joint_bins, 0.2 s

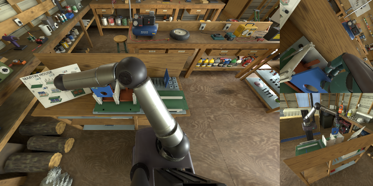R joints -46 45 33 71 -68 80 85, 423 467 279, 7 -27 -96, 100 2 6, 0, tips 15 39 124, 24 54 125, 3 54 125, -10 41 57, -19 36 58. Torso joints 795. Base. Head 0 56. Camera 13 156 808, 56 0 -83, 0 -100 0

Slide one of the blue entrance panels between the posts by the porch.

126 140 123 134 120 120 144 0 128 128 128 128 128 128 128 128 128 128 128 128 128 128 128 129 128 128 128 128 128
